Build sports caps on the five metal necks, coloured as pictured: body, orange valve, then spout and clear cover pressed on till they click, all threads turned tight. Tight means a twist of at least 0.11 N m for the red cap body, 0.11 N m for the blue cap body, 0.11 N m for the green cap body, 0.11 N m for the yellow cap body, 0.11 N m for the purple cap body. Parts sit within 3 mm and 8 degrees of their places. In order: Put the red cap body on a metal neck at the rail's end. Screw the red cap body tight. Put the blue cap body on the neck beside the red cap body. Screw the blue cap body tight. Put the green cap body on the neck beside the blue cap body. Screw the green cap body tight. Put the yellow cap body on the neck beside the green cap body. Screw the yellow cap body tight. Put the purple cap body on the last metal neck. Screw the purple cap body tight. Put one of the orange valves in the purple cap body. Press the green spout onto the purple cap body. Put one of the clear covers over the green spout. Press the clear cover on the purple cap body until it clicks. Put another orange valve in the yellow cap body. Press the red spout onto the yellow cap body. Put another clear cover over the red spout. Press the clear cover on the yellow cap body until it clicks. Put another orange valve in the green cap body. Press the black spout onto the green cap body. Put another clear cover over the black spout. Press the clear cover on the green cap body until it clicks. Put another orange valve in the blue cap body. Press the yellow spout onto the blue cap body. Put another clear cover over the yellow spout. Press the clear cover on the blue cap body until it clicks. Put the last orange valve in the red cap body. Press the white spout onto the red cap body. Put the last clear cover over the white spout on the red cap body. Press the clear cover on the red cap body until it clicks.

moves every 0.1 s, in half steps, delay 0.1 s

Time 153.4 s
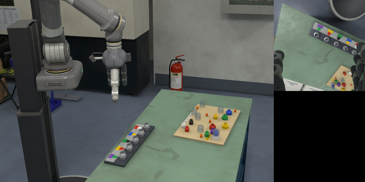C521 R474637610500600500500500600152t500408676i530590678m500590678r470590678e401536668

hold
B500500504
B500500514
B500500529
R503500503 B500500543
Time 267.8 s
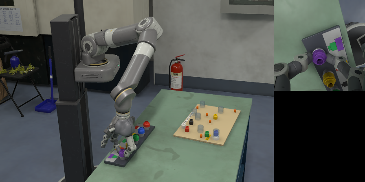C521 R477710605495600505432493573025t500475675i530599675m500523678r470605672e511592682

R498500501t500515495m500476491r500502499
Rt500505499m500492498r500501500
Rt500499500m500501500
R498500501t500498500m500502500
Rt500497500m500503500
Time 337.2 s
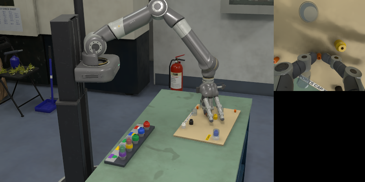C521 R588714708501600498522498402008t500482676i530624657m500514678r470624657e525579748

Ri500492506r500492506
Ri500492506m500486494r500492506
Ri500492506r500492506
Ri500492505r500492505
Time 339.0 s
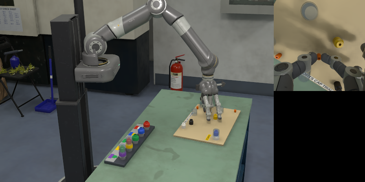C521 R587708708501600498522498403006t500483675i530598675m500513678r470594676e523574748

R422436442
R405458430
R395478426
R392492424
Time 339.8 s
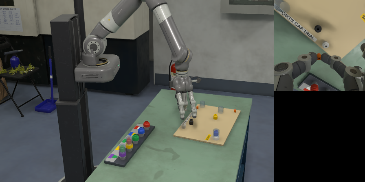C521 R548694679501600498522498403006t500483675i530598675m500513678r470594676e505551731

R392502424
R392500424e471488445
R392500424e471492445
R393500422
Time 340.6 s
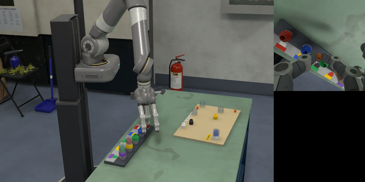C521 R501694646501600498522498403006t500483675i530598675m500513678r470594676e489546705

R464510473
R485506488
R496504498
hold
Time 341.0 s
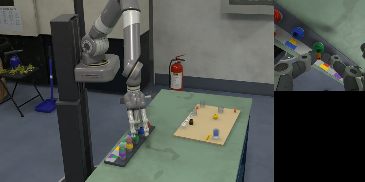C521 R491696639501600499522498402006t500483675i530598675m500513678r470594676e485547698

hold
hold
R500506500t500510496i500499500m500483493r500501500
R500514500t500512496m500481492
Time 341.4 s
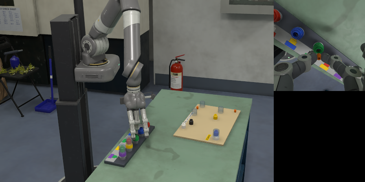C521 R491696639501600498522498402006t500483675i530598675m500513678r470594676e486547698

R500526500i500499500m500481491
R500532500t500512495i500498501m500481491
R500528500
R500522500
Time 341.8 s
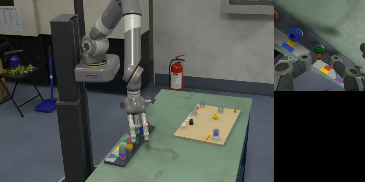C521 R491702639500600498522498403006t500484675i530596676m500513678r470595676e487550695

R501516502
R500512500
hold
hold
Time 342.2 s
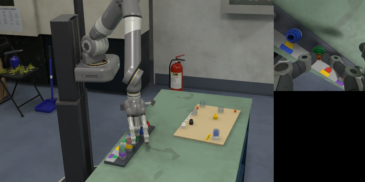C521 R491704639501600498522498402006t500484675i530595677m500512677r470595676e488552693

R500506500
R500504500t500509497m500486494
R500502500t500503499m500495498
R500500500t500499500m500501500
Rt500498500m500502500
Rt500497500m500503500
Rt500496500m500504500
Rt500493500i500515492m500507500r500514493
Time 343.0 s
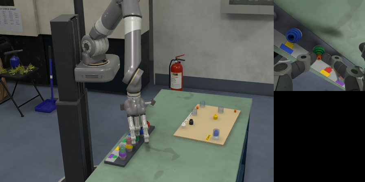C521 R491704639501600498522498402010t500481675i530595677m500515677r470595676e488552693

Rt500492501i500519490r500520489
Rt500496501i500518489r500522486
Rt500499501i500513490m500502501r500515489
R499500503i500510492r500510492
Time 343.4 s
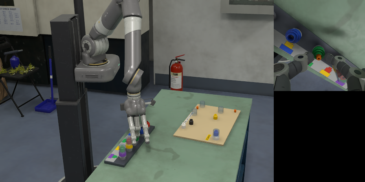C521 R491704639501600498522498402023t500475676i530612668m500521677r470613666e488552693

Rt500501500i500510492r500506495
Rr500504497
hold
Ri500501499r500501499
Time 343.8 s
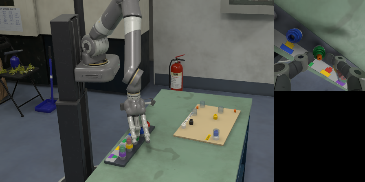C521 R491704639501600498522498402024t500475676i530624657m500522678r470624657e487551693

R500494500
R500484500
R505476504500496500500
R516472511500490500500
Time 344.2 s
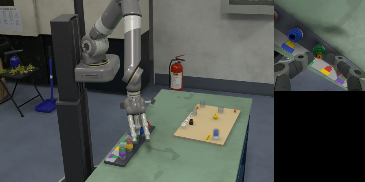C521 R491702639501600498522498403024t500475676i530625657m500522678r470624657e487551694

R539478525500480500500
R566490542501466502500
R589500556501454502500t500495500m500505500
R601502565500446500500
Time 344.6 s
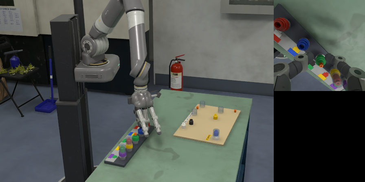C521 R502698646501600499541499409024t500475676i530625657m500523678r470624657e488547701

R606500569499442498500
R609498569499442498500
R610500571502442499500
R610500571502442499500
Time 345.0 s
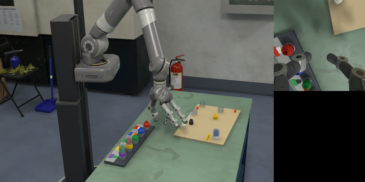C521 R525698661502600499576498435034t500470676i530625657m500527678r470624657e493548709

R609500569499442498500
R609500569499442498500
R603500568501446497500
R593502560501452497500
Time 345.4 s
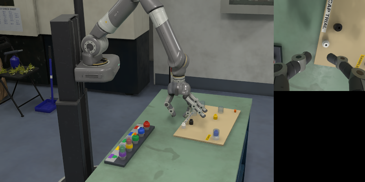C521 R550698677502600499597498475034t500470676i530625657m500527678r470624657e500551715

R573504546499462498500
R547508530499474498500e520518513
R524508516501486497500
R508506505
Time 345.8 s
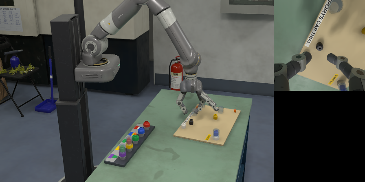C521 R564700686503600500600497501034t500470676i530625657m500527678r470624657e506555719

hold
hold
hold
R499508498
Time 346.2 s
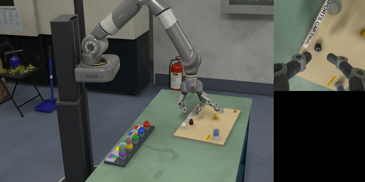C521 R564700686504600500600496501034t500470676i530625657m500527678r470624657e507556719

R499520498
R500534500
R500542500
R499540498
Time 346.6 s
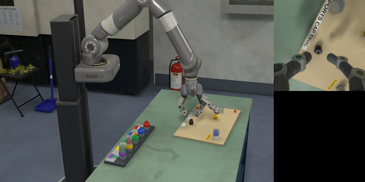C521 R564706686504600500600496501034t500470676i530625657m500527678r470624657e509558718

R500532500t500505500m500495500
R500520500m500494500
R498512501t500505500m500494500
R500506500t500505500m500494500
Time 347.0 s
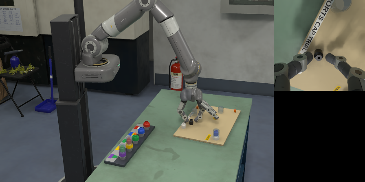C521 R564712686504600500600496501026t500474676i530625657m500523678r470624657e512562716

R500504500t500505500m500494500
Rt500505500m500494500
Rt500501500m500497499
Rt500504498i500497503m500492496r500497502
Rt500507497i500493506m500487495r500493506
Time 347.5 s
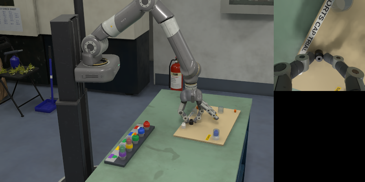C521 R564712686504600500600496501018t500477676i530625657m500519679r470624657e512563715

Rt500509497i500493506m500487495r500492506
Rt500509497i500492506m500487495r500492506
Ri500492506r500492506
Ri500492506r500492505
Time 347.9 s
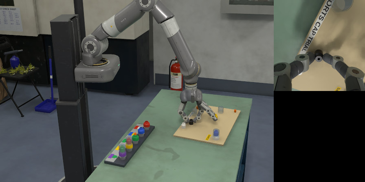C521 R564713686504600500600496501016t500478676i530618663m500518678r470616663e512563715

Ri500492505r500492505
Ri500492505r500492505
R500498500i500492505r500492505
R500490500i500492505r500492504
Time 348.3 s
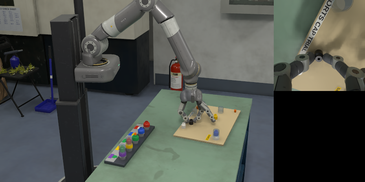C521 R564713686504600500600496501016t500478676i530607670m500518678r470607670e512563715

R497476499r500491504
R489454493i500497501r500493504
R473436484
R448428466i500499500
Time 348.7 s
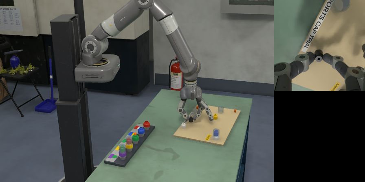C521 R563707685504600500600496501016t500478676i530600675m500518678r470597675e509559716

R423432451i500497501
R403452438i500496502r500499500
R394472431
R392490428
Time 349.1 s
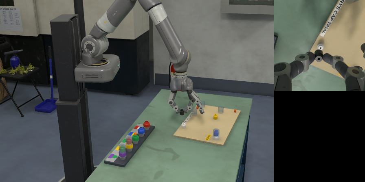C521 R547693676504600500600496501016t500478676i530597675m500518678r470595676e495547713

R390498429500500504500
R390500432
R391500431
R390502429
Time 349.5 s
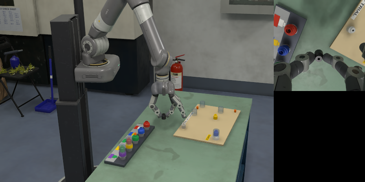C521 R523692660503600500600497502016t500478676i530596676m500518678r470594676e484543705

R394502431
R403502438
R415502447
R439506462
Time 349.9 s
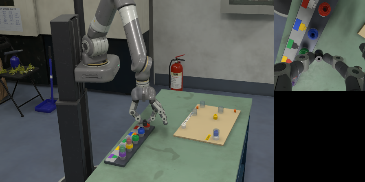C521 R500692645503600501600497502016t500478676i530596676m500518678r470594676e473542696

R465508477e497506483
R486508490e506506491
R498506497
hold
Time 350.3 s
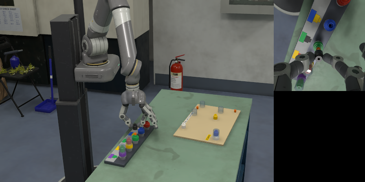C521 R491694639503600501600497502016t500478676i530596676m500518678r470594676e470543692

hold
hold
R500508500501500502500t500512496i500501499m500484494r500502499
R500516500t500519492i500503498m500473488r500504498
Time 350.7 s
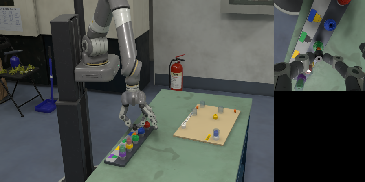C521 R491694639503600500600497501016t500478676i530596676m500517678r470594676e470543692

R500526500t500524489i500502499m500465482r500503499
R501532502i500500499r500501500
R499530503t500524489i500498501m500465481r500498501
R500522500
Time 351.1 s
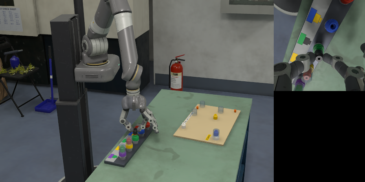C521 R491700639502600501600498501014t500479675i530597675m500517678r470597675e472546688

R500518500r500498501
R500516500
R500516500
R500518500
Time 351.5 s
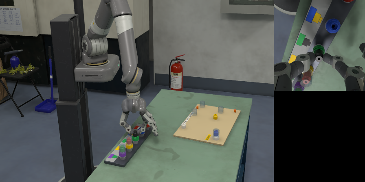C521 R491703639502600501600498501014t500480675i530596676m500517677r470595676e473548686

R501518502
hold
hold
hold
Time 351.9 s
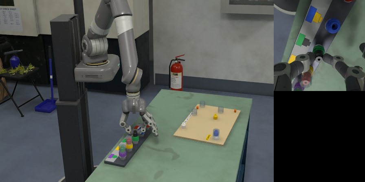C521 R491703639502600501600498501015t500479675i530595676m500517677r470595676e473549686

R498504501t500518493i500499500m500473488
R498494501t500507498m500490498
R498494501t500500499i500501500m500501501
Rt500499499i500501500m500502500
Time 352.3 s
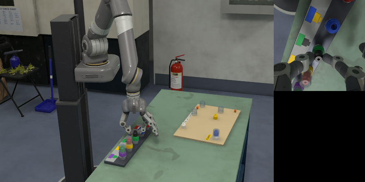C521 R491703639502600501600498501017t500477676i530594676m500517677r470595676e473548686

Rt500498499m500503500
Rt500497499m500503499
Rt500494500i500514492m500508500r500514492
Rt500496501i500519489r500519489
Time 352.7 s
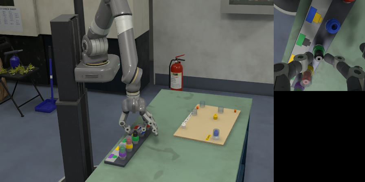C521 R491702639502600501600498501023t500474675i530596676m500521677r470595676e473548686

R500490500i500522486m500505501r500523485
R501478502i500516489m500502501r500517488
R511470510t500499500i500510492r500511492
R523470521500498500500t500497500i500506495m500503500r500506495
